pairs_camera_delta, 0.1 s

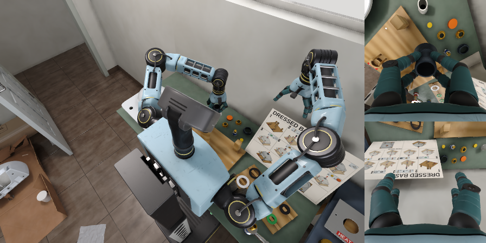R 470 -74 777, 7 58 81, -66 -58 48, 112, tips 19 -66 131, 19 66 131, -19 66 131, -19 -66 131. L 192 -72 1015, 8 57 81, 99 -13 -1, 16, tips 19 17 129, 19 -15 129, -19 -15 129, -19 16 129. Base. Camera 1013, -7 -58 -81

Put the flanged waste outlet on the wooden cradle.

R: position x=+0 y=+0 z=+0 rotation rx=+0.1 ry=+0.1 rz=-0.1 | L: position x=-28 y=+26 z=-76 rotation rx=-0.5 ry=-0.5 rz=+0.5 grip=-15 thumb thumb_x=-1 thumb_y=-19 thumb_z=-9 index index_x=+0 index_y=+31 index_z=-18 middle middle_x=+0 middle_y=+30 middle_z=-17 ring ring_x=+0 ring_y=-32 ring_z=-19 | base forward=+0 left=+0 turn_left=+0.0
